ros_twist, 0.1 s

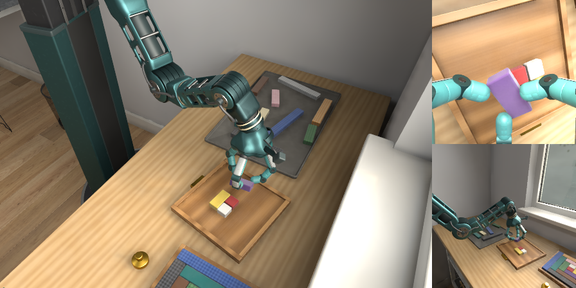R 533 -273 825, -4 -34 -94, -92 -34 17, 35, tips 0 -26 136, 24 14 136, -21 12 135. Base. Camera 635 -785 1473, -23 67 -70, 95 32 0

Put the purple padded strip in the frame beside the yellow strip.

twist: {linear: {x: -0.028, y: 0.018, z: -0.060}, angular: {x: 0.42, y: -0.13, z: -0.61}}
gripper: {position: 0.020}
thumb: {thumb_x: 0.000, thumb_y: 0.000, thumb_z: 0.000}
index: {index_x: 0.000, index_y: 0.000, index_z: 0.000}
middle: {middle_x: 0.000, middle_y: 0.000, middle_z: 0.000}
cmd_vel: {linear: {x: 0.000, y: 0.000}, angular: {z: 0.00}}
